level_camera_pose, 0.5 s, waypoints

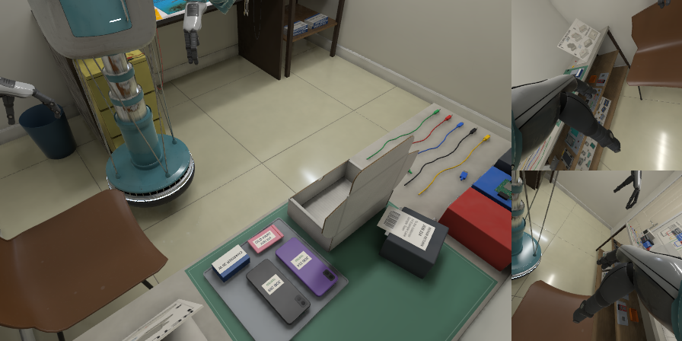R -630 586 762, 0 100 0, 94 0 34, 96, tips 15 -12 123, 21 106 124, 4 106 125. L -195 516 1008, 0 100 0, 0 0 100, 96, tips 15 12 123, 21 -106 124, 4 -106 125. Base. Camera 749, 0 73 68, 100 0 0
R343647441500600500594500534096t500500500i500500500m500500500 L451629502500600500500500600096t500500500i500500500m500500500 B500500500

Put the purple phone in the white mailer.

R343647440500600500594500534096 B546523513
